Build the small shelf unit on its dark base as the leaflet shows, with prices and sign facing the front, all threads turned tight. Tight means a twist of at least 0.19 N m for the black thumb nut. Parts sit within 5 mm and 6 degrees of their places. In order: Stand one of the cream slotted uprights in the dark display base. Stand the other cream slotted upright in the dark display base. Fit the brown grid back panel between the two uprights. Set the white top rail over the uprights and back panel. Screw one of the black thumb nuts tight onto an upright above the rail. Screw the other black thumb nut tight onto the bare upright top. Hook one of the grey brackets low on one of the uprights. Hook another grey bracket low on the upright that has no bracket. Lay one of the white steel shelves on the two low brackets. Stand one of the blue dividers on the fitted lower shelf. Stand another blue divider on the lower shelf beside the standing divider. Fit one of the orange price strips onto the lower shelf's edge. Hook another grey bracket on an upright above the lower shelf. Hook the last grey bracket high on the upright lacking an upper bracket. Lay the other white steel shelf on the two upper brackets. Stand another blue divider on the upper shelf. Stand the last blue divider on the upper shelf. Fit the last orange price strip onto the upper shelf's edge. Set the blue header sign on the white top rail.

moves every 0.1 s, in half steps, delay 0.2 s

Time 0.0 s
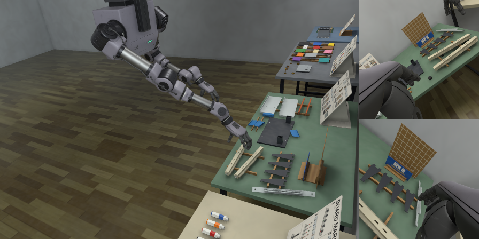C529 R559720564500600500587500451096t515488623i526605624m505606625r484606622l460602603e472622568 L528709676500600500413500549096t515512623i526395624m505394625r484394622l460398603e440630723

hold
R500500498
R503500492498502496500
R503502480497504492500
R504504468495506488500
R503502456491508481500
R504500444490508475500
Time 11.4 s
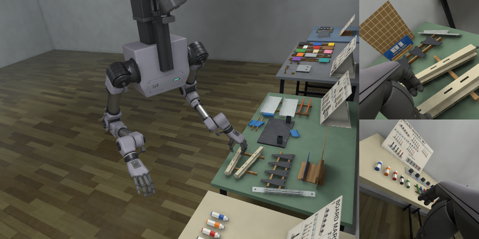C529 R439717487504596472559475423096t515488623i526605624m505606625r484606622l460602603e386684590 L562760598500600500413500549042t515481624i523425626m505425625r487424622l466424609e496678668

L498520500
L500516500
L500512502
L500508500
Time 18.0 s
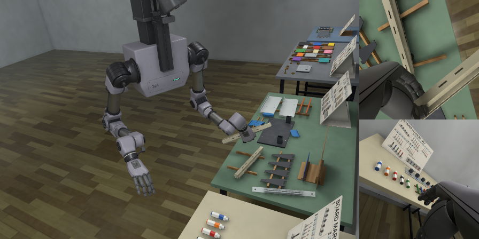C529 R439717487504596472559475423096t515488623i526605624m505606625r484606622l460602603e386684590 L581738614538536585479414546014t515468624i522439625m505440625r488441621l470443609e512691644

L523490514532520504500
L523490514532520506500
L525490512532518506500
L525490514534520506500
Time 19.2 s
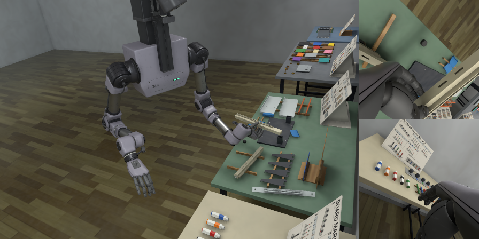C529 R439717487504596472559475423096t515488623i526605624m505606625r484606622l460602603e386684590 L598730621572485568499402480014t515468624i522439624m505440625r488440621l470443609e518692639

L525490514532520506500
L525490514532520506500
L525490512532518506500
L527490512534518508500
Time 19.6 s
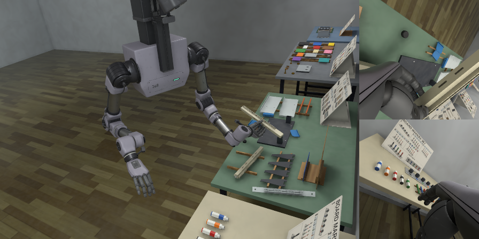C529 R439717487504596472559475423096t515488623i526605624m505606625r484606622l460602603e386684590 L604728623582475551499410457014t515468624i522439624m505440625r488440621l470443609e520692641

L527488514534520508500
L527488514534520506500
L527490514534518506500
L527490512534518506500
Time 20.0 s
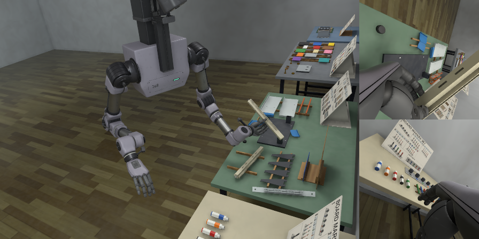C529 R439717487504596472559475423096t515488623i526605624m505606625r484606622l460602603e386684590 L610726625589469532496422437014t515468624i522439624m505440625r488440621l470443609e522690645

L527488512532520506500
L527490512532520506500
L527488512534518504500
L529488510534518504500
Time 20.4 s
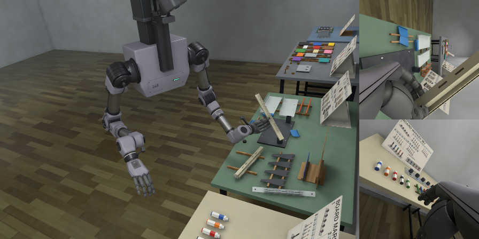C529 R439717487504596472559475423096t515488623i526605624m505606625r484606622l460602603e386684590 L616723627594468512489440421014t514468624i522439624m505440625r488440621l470443609e525688651

L529490510534518506500t503472489i499516494
L527490510534518506500
L527490510534520504500
L529490510534520504500
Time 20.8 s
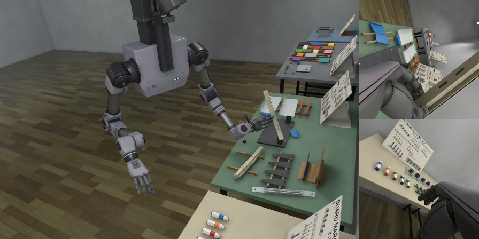C529 R439717487504596472559475423096t515488623i526605624m505606625r484606622l460602603e386684590 L622721628595471491480460411014t514468624i522439624m505440625r488440621l470443609e529685657

L529490512534518504500
L527490510534516504500
L527494512534516506500
L527494512532516506500
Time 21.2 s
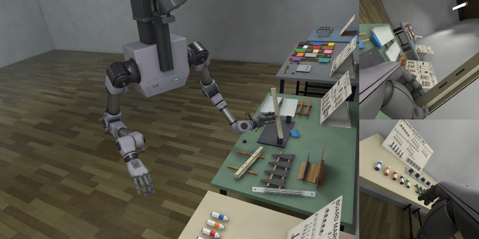C529 R439717487504596472559475423096t515488623i526605624m505606625r484606622l460602603e386684590 L628720629594479472468482407014t514469624i522440624m505440625r488440621l470443609e533681663

L525494512530514504500
L520496507524510504500
L514498505516508503500
L508498503508504501500
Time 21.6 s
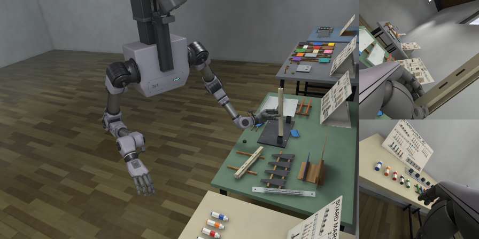C529 R439717487504596472559475423096t515488623i526605624m505606625r484606622l460602603e386684590 L633719631590491458458502409014t514469624i522440624m505440625r488440621l470443609e538676669

hold
hold
L500500500500500500500
L500498500
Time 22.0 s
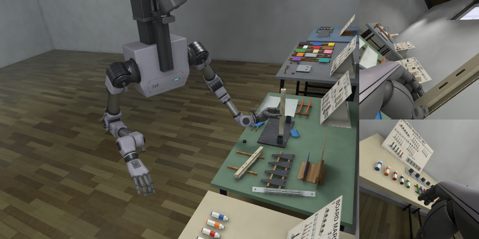C529 R439717487504596472559475423096t515488623i526605624m505606625r484606622l460602603e386684590 L635719632589495454455509411014t514469624i522440624m505440625r488440621l470443609e539674670

hold
L500502500498502502500
L500506500498504504500
L502510502496504504500
L502514502496504506500
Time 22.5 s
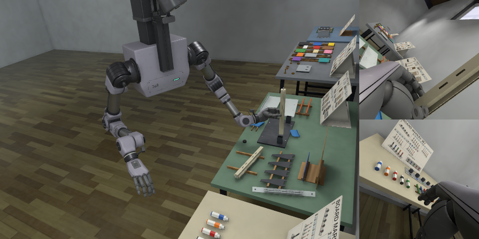C529 R439717487504596472559475423096t515488623i526605624m505606625r484606622l460602603e386684590 L635719632589496454454508412014t514469624i522440624m505440625r488440621l470443609e539674670

L500520500498504506500
L500524500
L500528500498502500500
L500532498
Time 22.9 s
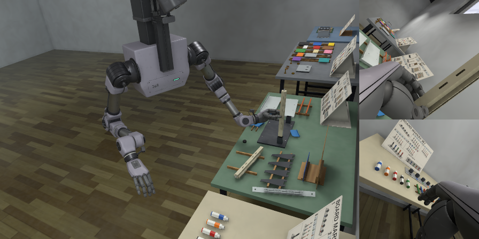C529 R439717487504596472559475423096t515488623i526605624m505606625r484606622l460602603e386684590 L635723632587498451451504413014t514469624i522440624m505440625r488440621l470443609e539674670

L500534500
L502534500
L500532500
L500526500
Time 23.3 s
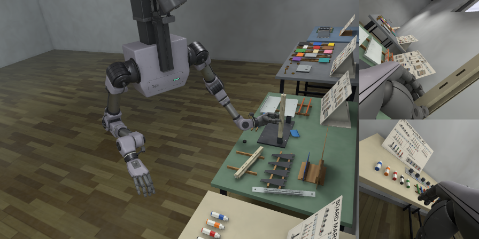C529 R439717487504596472559475423096t515488623i526605624m505606625r484606622l460602603e386684590 L635729632587497450450504413014t514469624i522440624m505440625r488440621l470443609e539678665

L500518500
L502510500
L502506500t504471489
hold
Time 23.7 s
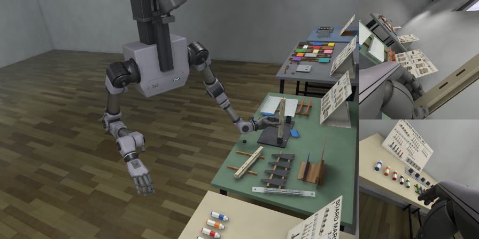C529 R439717487504596472559475423096t515488623i526605624m505606625r484606622l460602603e386684590 L635735632587497450450504413014t514469624i522440624m505440625r488440621l470443609e539681660

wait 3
Lt502485495i499508497m500506497r500502500
Lt500500499i500501500m500501500r500501500
L500500500t500501500i500499500m500499500r500499500l500499500
hold
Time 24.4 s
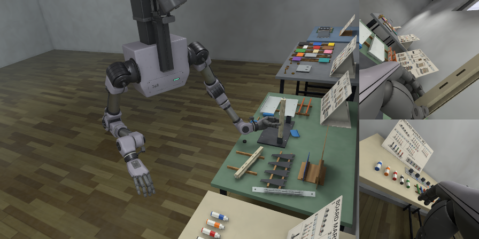C529 R439717487504596472559475423096t515488623i526605624m505606625r484606622l460602603e386684590 L635736632587498450450504413015t515469624i522440624m505440625r488440621l470443609e539681659

Lt500499500i500499500m500499500r500498500l500498500
Lt500500499i500499500m500498500r500498500l500498500
Lt500504500i501495500m500494500r500495500l499495500
Lt500508500i501490501m500490500r499491500l498490500
Lt500509500i501487501m500488500r499490500l498490501
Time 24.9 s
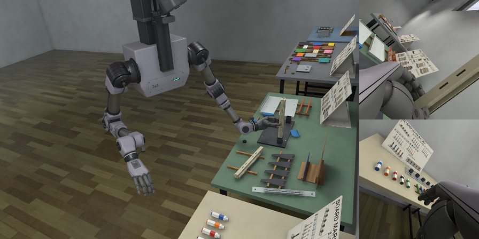C529 R439717487504596472559475423096t515488623i526605624m505606625r484606622l460602603e386684590 L635736632587498450450504413020t515472624i522437625m505438625r488438622l469440609e539681659

Lt500507500r499490500l497488500
hold
Lt500501500i500499500r500497500
Li500501500
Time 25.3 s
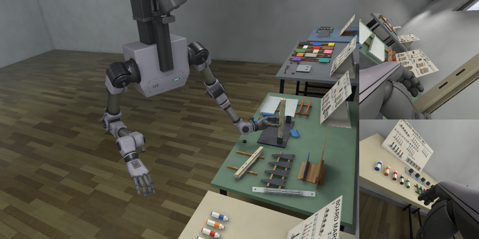C529 R439717487504596472559475423096t515488623i526605624m505606625r484606622l460602603e386684590 L635736632587498450450504413042t515481624i523424626m505425625r487426622l467427610e539681659

hold
L498500502
L494500504
L485502507
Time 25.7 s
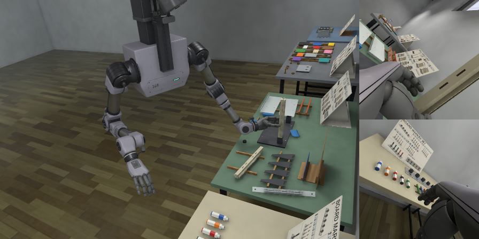C529 R439717487504596472559475423096t515488623i526605624m505606625r484606622l460602603e386684590 L635736632587498450450504413042t515482624i523425626m505425625r487424622l466424609e539681659

L479502513
L473500516
L469500520
L469500518
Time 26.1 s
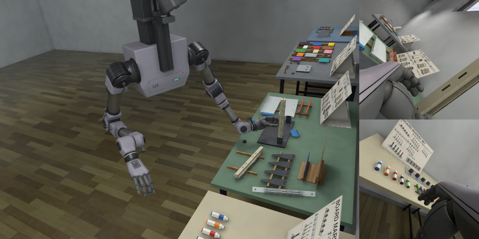C529 R439717487504596472559475423096t515488623i526605624m505606625r484606622l460602603e386684590 L632736634587498450450504413042t515482624i523425626m505425625r487424622l466424609e537681661

L475500514
L483500509500500500500
hold
hold
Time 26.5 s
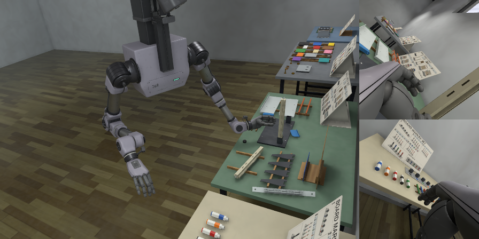C529 R439717487504596472559475423096t515488623i526605624m505606625r484606622l460602603e386684590 L626736637587498450450504413042t515482624i523425626m505425625r487424622l466424609e534679665

hold
L498500498494498500500
L494502496488494499500
L491504489480490499500
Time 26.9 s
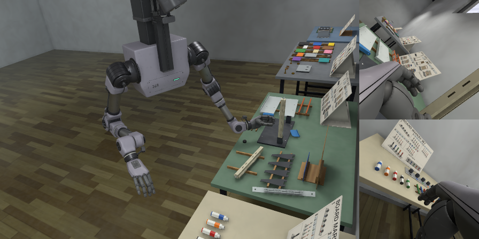C529 R439717487504596472559475423096t515488623i526605624m505606625r484606622l460602603e386684590 L625736637587498450450503413042t515482624i523425626m505425625r487424622l466424609e533679666

L489506487474486498500
L487506485470484498500
L485506485468482496500
L485504483466482496500
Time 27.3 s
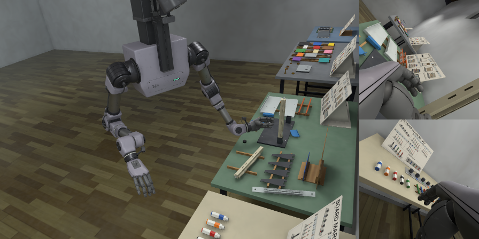C529 R439717487504596472559475423096t515488623i526605624m505606625r484606622l460602603e386684590 L623737636591490459458490410042t515482624i523425626m505425625r487424622l466424609e531681663

L485504483466482496500
L485506483468482498500
L483504481468482498500
L483504481468482496500
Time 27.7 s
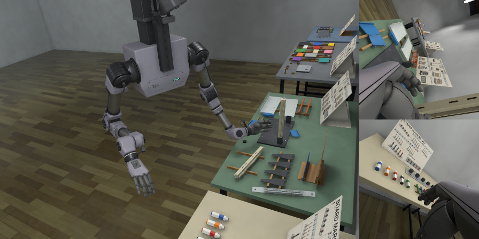C529 R439717487504596472559475423096t515488623i526605624m505606625r484606622l460602603e386684590 L620737633594479475469468410042t515482624i523425626m505425625r487424622l466424609e528685657

L485504481466482496500
L487504481466482496500
L485502481468480496500
L485502481468480496500
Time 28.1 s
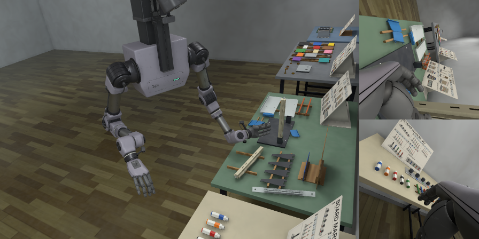C529 R439717487504596472559475423096t515488623i526605624m505606625r484606622l460602603e386684590 L617738630596473493480448417042t515482624i523425626m505425625r487424622l466424609e526688651

L485504481468482496500
L487502481468482496500
L485504481466482498500
L485504481468482498500
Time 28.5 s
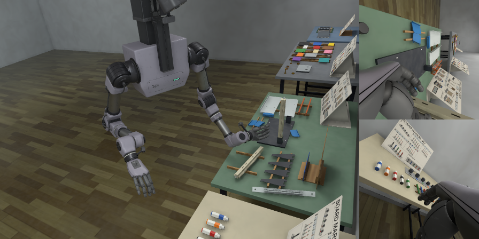C529 R439717487504596472559475423096t515488623i526605624m505606625r484606622l460602603e386684590 L614739627595471514489430429042t515482624i523425626m505425625r487424622l466424609e524690645

L485504481468480496500
L487502481468480496500
L487502481468482496500
L487504483468482496500
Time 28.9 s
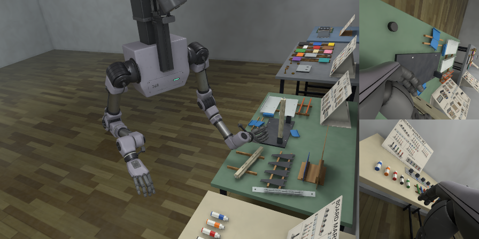C529 R439717487504596472559475423096t515488623i526605624m505606625r484606622l460602603e386684590 L610740623591474534496415447042t515482624i523425626m505425625r487424622l466424609e523691641

L485504481466480496500
L487504481468480496500
L487504481466480496500
L487506483468482496500
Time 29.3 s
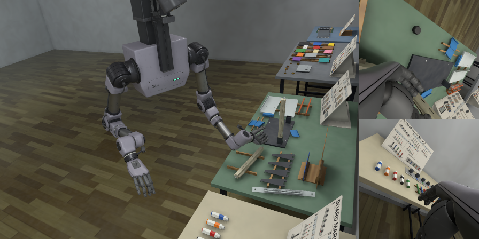C529 R439717487504596472559475423096t515488623i526605624m505606625r484606622l460602603e386684590 L607741620584482551499405468042t515482624i523425626m505425625r487424622l466424609e522692638

L487506483468482498500
L489506481468482498500
L489504481468480496500
L489504481468480496500
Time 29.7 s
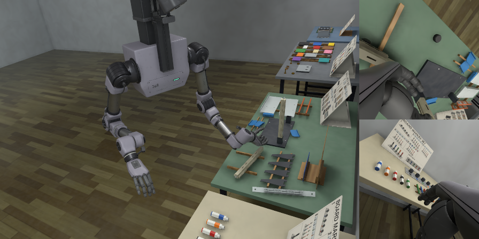C529 R439717487504596472559475423096t515488623i526605624m505606625r484606622l460602603e386684590 L604742617576494565500400492042t515482624i523425626m505425625r487424622l466424609e521693636

L487506481466480496500
L487506483466482498500
L489506483468482498500
L489506483468480496500
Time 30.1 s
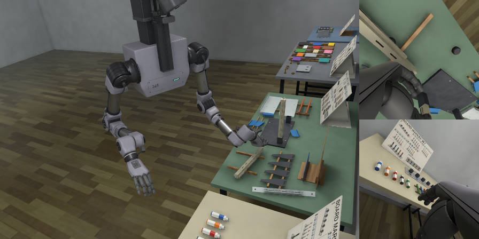C529 R439717487504596472559475423096t515488623i526605624m505606625r484606622l460602603e386684590 L601744613566509575496401516042t515482624i523425626m505425625r487424622l466424609e522693635

L489506481468480496500
L489504481468480498500
L491504481468480498500
L491506481468480498500
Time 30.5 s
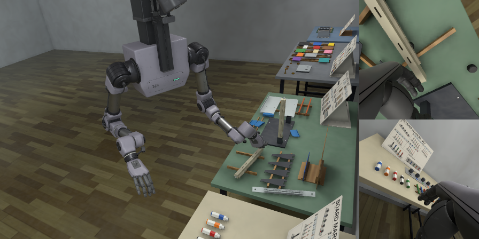C529 R439717487504596472559475423096t515488623i526605624m505606625r484606622l460602603e386684590 L598746609555526579490408537042t515482624i523425626m505425625r487424622l466424609e522692637

L489506481468480498500
L487506483468480498500
L487506481468480498500
L489506481470480498500
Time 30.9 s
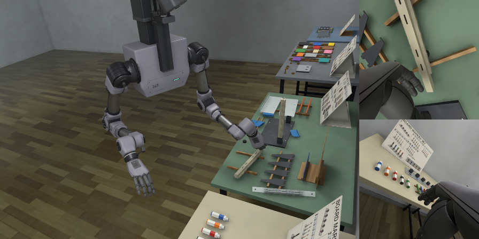C529 R439717487504596472559475423096t515488623i526605624m505606625r484606622l460602603e386684590 L596748605544544578482419556042t515482624i523425626m505425625r487424622l466424609e522692639

L489504483470480498500
L489504481468480498500
L489506483468480500500
L487506483468478500500
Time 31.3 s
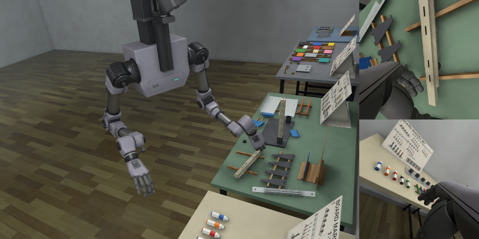C529 R439717487504596472559475423096t515488623i526605624m505606625r484606622l460602603e386684590 L593749601533561572471434569042t515482624i523425626m505425625r487424622l466424609e522691643

L487506481468478500500
L489506483470480500500
L489506483470478500500
L489506485470478502500
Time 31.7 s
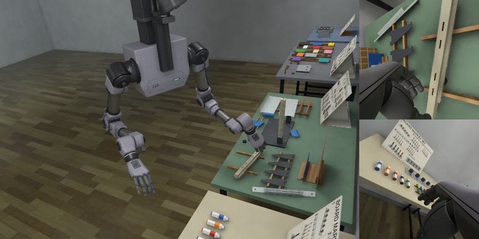C529 R439717487504596472559475423096t515488623i526605624m505606625r484606622l460602603e386684590 L590751597523576560459451577042t515482624i523425626m505425625r487424622l466424609e522690648

L487508483468478502500
L487506483468478502500
L487508485470480502500
L489508487468480504500
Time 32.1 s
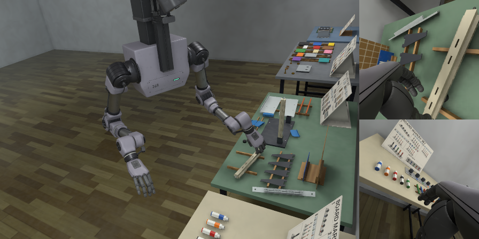C529 R439717487504596472559475423096t515488623i526605624m505606625r484606622l460602603e386684590 L587753593514588545447468579042t515482624i523425626m505425625r487424622l466424609e521688653

L489508489468478504500
L489508489470478504500
L485510487470480504500
L487510489472482504500
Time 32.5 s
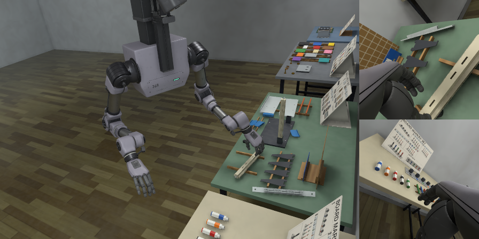C529 R439717487504596472559475423096t515488623i526605624m505606625r484606622l460602603e386684590 L584755589506597525435485575042t515482624i523425626m505425625r487424622l466424609e519686658

L489510491472482502500
L490508495478486502500
L492506495484490503500
hold
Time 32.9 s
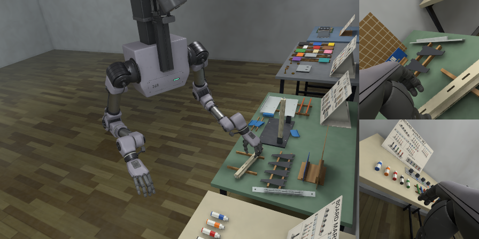C529 R439717487504596472559475423096t515488623i526605624m505606625r484606622l460602603e386684590 L581757586501600505426498567042t515482624i523425626m505425625r487424622l466424609e516684662

hold
hold
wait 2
L500504500
L500510500
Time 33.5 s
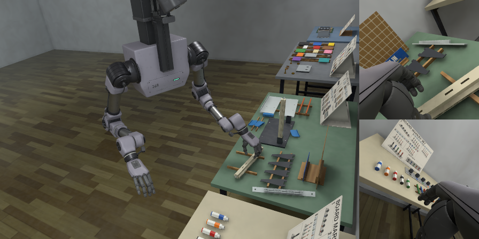C529 R439717487504596472559475423096t515488623i526605624m505606625r484606622l460602603e386684590 L580758585500600500424500565042t515482624i523425626m505425625r487424622l466424609e515684663

L500516500
L500518500
L500520500
L500520500
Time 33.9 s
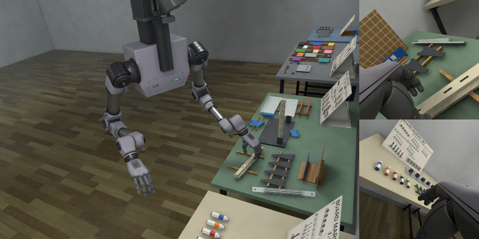C529 R439717487504596472559475423096t515488623i526605624m505606625r484606622l460602603e386684590 L580760585500600500424500565042t515482624i523425626m505425625r487424622l466424609e515684662

L500518500
L500516500
L500514500
L500508500
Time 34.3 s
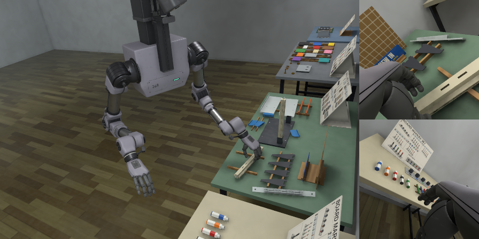C529 R439717487504596472559475423096t515488623i526605624m505606625r484606622l460602603e386684590 L581764585500600500424500565042t515482624i523425626m505425625r487424622l466424609e515685660

L500504500
hold
hold
Lt500498500i500502500m500501500r500502500l500502500
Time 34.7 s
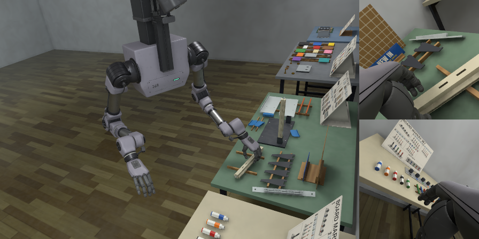C529 R439717487504596472559475423096t515488623i526605624m505606625r484606622l460602603e386684590 L580766585500600500424500565042t515482624i523425626m505425625r487424622l466424609e514686659

Lt500495500i499505500m500504500r500505500l501505500
Li499505500l501505500
Lt500496500i499506500m500504500r500505500l501505500
Lt500496500i499506500m500504500r500505500l501505500
Li499506500m500504500r500505500l501505500
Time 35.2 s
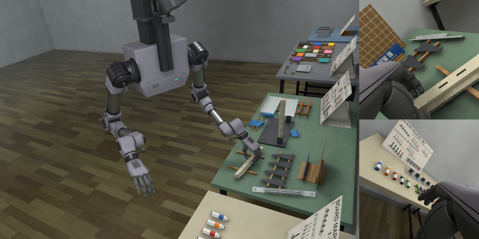C529 R439717487504596472559475423096t515488623i526605624m505606625r484606622l460602603e386684590 L580766585500600500424500565034t515478624i523430626m505428625r487429622l467429609e514686659

Lt500496500i499506500m500504500r500505500l501505500
Lt500496500m500504500r500505500l501505500
Lt500496500i500501499m500504500r500505500l501505500
Lt500496500m500504500r500505500l501505500
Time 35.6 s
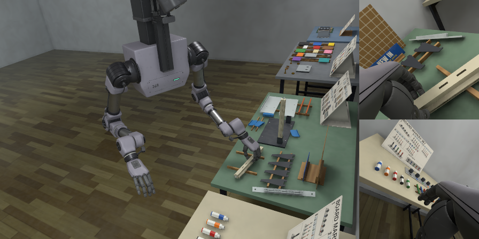C529 R439717487504596472559475423096t515488623i526605624m505606625r484606622l460602603e386684590 L581766585500600500424500565024t515473624i522436626m505433625r488435622l468435609e514686659

Lt500501500m500504500r500505500l501505500
Lm500504500r500501500l501505500
Li500499500m500505500l501505500
Lm500505500l501505500
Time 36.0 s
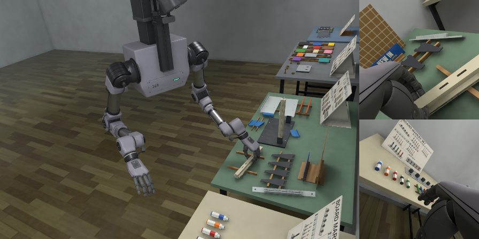C529 R439717487504596472559475423096t515488623i526605624m505606625r484606622l460602603e386684590 L581766585500600500424500565020t515472624i522436625m505438625r488440622l470442609e514686659

Lt501493499i500501500m500501500r500501499l500498500
Lt502480494i499508498m500502498r500503499l499496500
Lt503469489i499514496m500505497r500503499
Lt503469487i499514495m500509496r500504499
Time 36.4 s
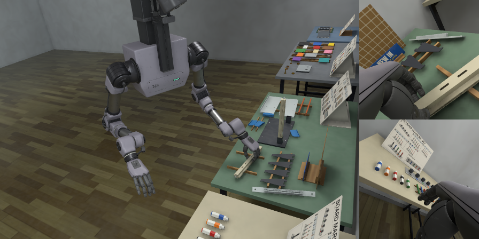C529 R439717487504596472559475423096t515488623i526605624m505606625r484606622l460602603e386684590 L580766585500600500424500565019t515473624i522437625m505441625r488440621l470444609e514686659

Lt503470488m500511496r500505498
Li499514495l500501500
Lm500511495
L500496500
L500490500
